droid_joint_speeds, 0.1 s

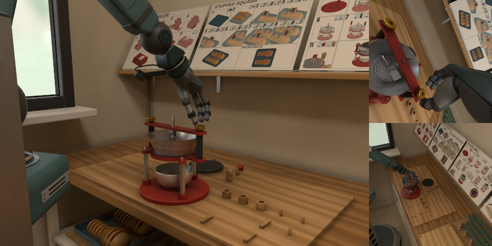R joints 51 2 129 8 -30, 350 -367 243, -15 -29 -95, 89 -46 0, 34, tips 15 23 125, 24 71 125, 6 72 125. Torso joints 650. Base. Camera -472 -366 382, 98 4 -18, 4 -100 0

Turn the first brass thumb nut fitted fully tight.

[-0.01, 0.10, 0.06, -0.16, 0.00, 0.65, 0.000, 0.000, 0.000, 0.000, 0.000, 0.000, 0.000, 0.000, 0.000, 0.000, 0.000, 0.000, 0.00]
